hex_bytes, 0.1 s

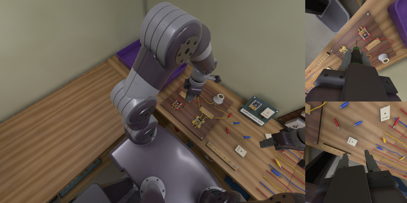R 517 577 94, 1 100 0, 99 -1 -17, 52. L 189 555 337, 0 100 0, 15 0 99, 30. Base. Camera 749, 0 88 48, 100 0 0

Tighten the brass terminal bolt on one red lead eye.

80080080080080080073A7FC7FE81A8028017CFC7C800800800
